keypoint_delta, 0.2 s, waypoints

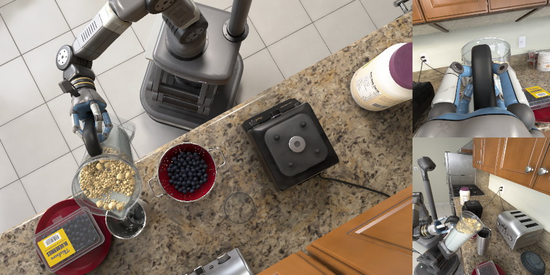R -229 865 92, 35 -27 -90, -47 78 -42, 0, tips 0 -8 118, 7 0 117, 0 5 117, -4 0 117. Camera 1149, 2 99 11, 100 -2 0

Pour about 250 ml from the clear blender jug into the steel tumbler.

R501497499499495503499495502t500522482i469500471m500471471r527500472
